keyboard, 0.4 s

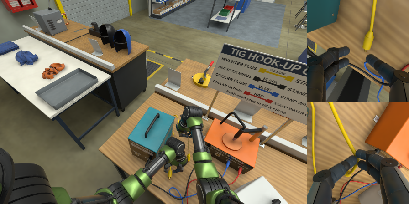R 220 798 440, 39 92 5, 91 -39 11, 0, tips 0 -10 146, 12 4 147, -12 6 147. L 102 895 261, -33 93 -17, 94 30 -15, 29, tips 0 24 145, 12 -23 147, -12 -23 147. Base. Camera 978, 0 74 67, 100 0 0

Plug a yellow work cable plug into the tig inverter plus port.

R> d23 w15 e1 L> d19 w17 e1 B -23 5 1.4
